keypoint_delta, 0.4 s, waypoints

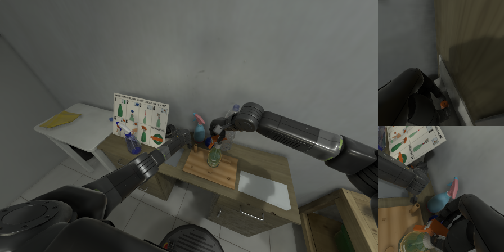R 126 447 388, 0 100 0, -45 0 89, 17, tips 15 31 124, 22 63 125, 5 62 125, -13 60 122, -28 60 109. L -171 660 598, -85 52 10, -14 -4 -99, 4, tips 15 -32 125, 16 -59 126, 7 -44 67, -10 -41 60, -21 -41 54. Base. Head 17 43. Camera 688, 0 69 72, 100 0 0

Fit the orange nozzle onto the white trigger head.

R500500500492500513505500487t500535484i499483494m500489495r501493498l500500500 L509483481502500539508500528t500494499i501506498m500500500r500500500l500500500 B500500500
